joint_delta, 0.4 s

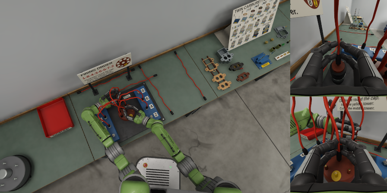R joints -41 -6 54 55 55 -37 55, 523 311 166, 44 88 -17, 90 -45 0, 0, tips 18 -5 145, 18 8 147, -18 13 146, -18 -11 146. L joints 42 17 41 39 113 -106 41, 642 378 163, 71 -69 -17, -70 -72 0, 3, tips 18 10 148, 18 -10 148, -18 -12 146, -18 11 146. Torso joints 620. Base. Camera 223 187 1354, 32 0 -95, 7 -100 3

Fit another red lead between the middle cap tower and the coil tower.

R501507483496511508481500t500522487i500466478m500469483r500531482 L503506486491499499486497t500474485i500537477m500532482r500469482 B500500500
